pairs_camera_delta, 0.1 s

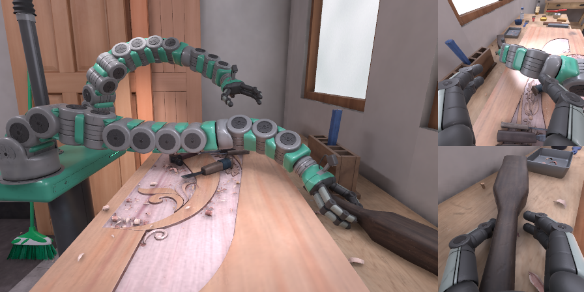R 312 162 579, 50 65 -58, -81 11 -57, 42, tips 0 -30 146, 12 29 147, -12 29 147. L 91 -159 886, 34 61 -71, -94 20 -28, 95, tips 0 57 146, 12 -55 147, -12 -55 146. Camera 333, -1 -96 -26

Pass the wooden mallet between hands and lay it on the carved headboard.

R: position x=+1 y=-2 z=+2 rotation rx=-0.1 ry=+0.0 rz=-0.1 grip=-9 thumb thumb_x=+0 thumb_y=+2 thumb_z=-1 index index_x=+0 index_y=-2 index_z=-1 middle middle_x=+0 middle_y=-2 middle_z=-1 | L: position x=+1 y=+0 z=+1 rotation rx=-0.1 ry=-0.1 rz=+0.0 grip=+1 thumb thumb_x=+0 thumb_y=+0 thumb_z=+0 index index_x=+0 index_y=+0 index_z=+0 middle middle_x=+0 middle_y=+0 middle_z=+0
